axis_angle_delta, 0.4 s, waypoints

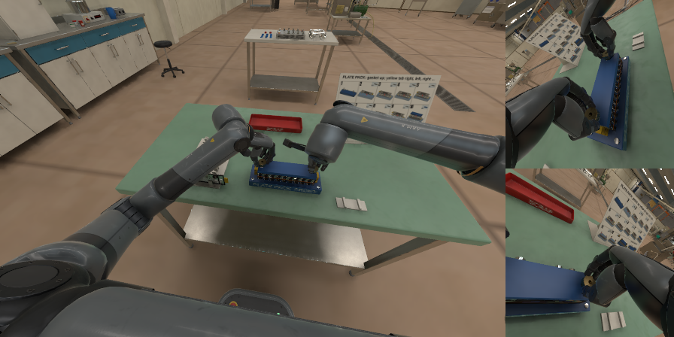R 544 -141 102, 3 -1 -100, 90 -44 4, 20, tips 16 33 122, 25 68 125, 6 71 125, -14 61 121. L 551 37 97, 0 -1 -100, -62 78 -1, 21, tips 17 -25 123, 25 -64 124, 6 -62 123, -14 -60 121. Base. Camera 127 12 543, 65 9 -75, 14 -99 0

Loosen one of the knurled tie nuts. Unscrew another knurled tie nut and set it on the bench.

right position: -0.2 -0.1 0.0; rotation: -0.01 0.02 1.00 12.6; gripper: 0.5; thumb: 0.5 3.4 -1.8; index: -0.2 -2.8 -1.1; middle: 0.0 -1.8 -0.6; ring: 0.0 0.0 0.0
left position: 0.2 -0.2 0.1; rotation: -0.03 -0.01 1.00 11.9; gripper: 0.6; thumb: 0.7 -4.2 -1.9; index: -0.2 2.4 -1.0; middle: 0.0 1.1 -0.5; ring: 0.0 0.0 0.0
base: 0.0 0.0 0.0
